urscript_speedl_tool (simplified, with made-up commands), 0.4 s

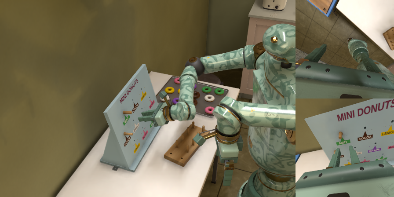R -58 1034 1261, -85 40 35, 39 0 92, 28. L 198 845 780, 0 100 0, -1 0 100, 110. Base. Camera 1279, -2 60 80, 100 4 0

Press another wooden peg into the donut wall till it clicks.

right: speedl(in_tool([-0.201, 0.067, -0.032, 0.00, -0.72, 0.01]), a=5)
right: rq_move(191)
left: speedl(in_tool([0.000, 0.000, 0.000, 0.00, 0.00, 0.00]), a=5)
left: rq_move(0)
set_base([0.000, 0.000, 0.000])
